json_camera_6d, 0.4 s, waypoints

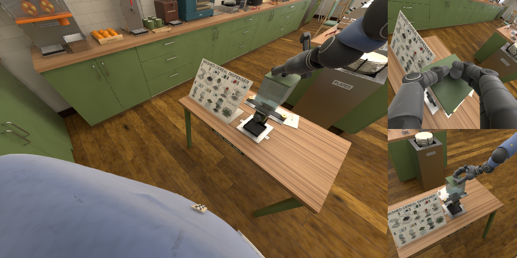R 387 -252 553, 17 -26 95, 96 -15 -22, 16, tips 0 -19 175, 15 8 173, -15 31 180. Base. Camera 685, 0 -62 -78
{"arm": {"position": [0.387, -0.252, 0.553], "rotation": [-0.202, -0.952, -0.229, 0.964, -0.152, -0.218], "gripper": 0.016, "thumb": [0.000, -0.019, 0.175], "index": [0.015, 0.008, 0.173], "middle": [-0.015, 0.031, 0.180]}, "base": [0.000, 0.000, 0.000]}

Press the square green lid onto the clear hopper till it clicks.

{"arm": {"position": [0.388, -0.251, 0.554], "rotation": [-0.202, -0.953, -0.226, 0.964, -0.153, -0.218], "gripper": 0.054, "thumb": [0.000, -0.041, 0.176], "index": [0.015, 0.036, 0.177], "middle": [-0.015, 0.046, 0.179]}, "base": [0.000, 0.000, 0.000]}
